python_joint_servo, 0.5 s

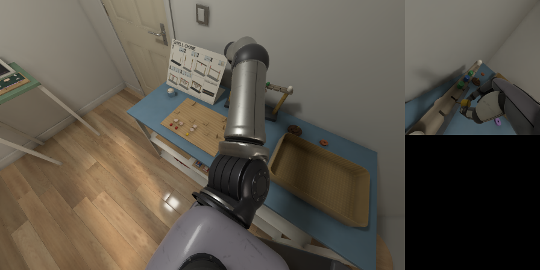R joints 138 57 -30 51 123 73 -44, 246 -715 1028, 2 -30 -96, -98 -20 4, 6, tips 14 25 104, 13 49 106, 6 37 57, -8 34 51. Torso joints 832. Base. Head -55 58. Camera 90 -60 1490, 30 -43 -85, -82 -57 0
arm.servo_j([2.409, 0.987, -0.529, 0.895, 2.138, 1.273, -0.765])
arm.gripper.move(0.006)
arm.move_thumb(0.014, 0.025, 0.104)
arm.move_index(0.013, 0.049, 0.106)
arm.move_middle(0.006, 0.037, 0.057)
arm.move_ring(-0.008, 0.034, 0.051)
torso.move(0.832)
base.move(0.000, 0.000, 0.000)
head.move(-0.961, 1.011)

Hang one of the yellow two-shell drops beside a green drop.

arm.servo_j([2.166, 1.056, -0.343, 0.611, 2.171, 1.309, -0.919])
arm.gripper.move(0.000)
arm.move_thumb(0.014, 0.031, 0.103)
arm.move_index(0.014, 0.042, 0.104)
arm.move_middle(0.005, 0.037, 0.058)
arm.move_ring(-0.008, 0.034, 0.052)
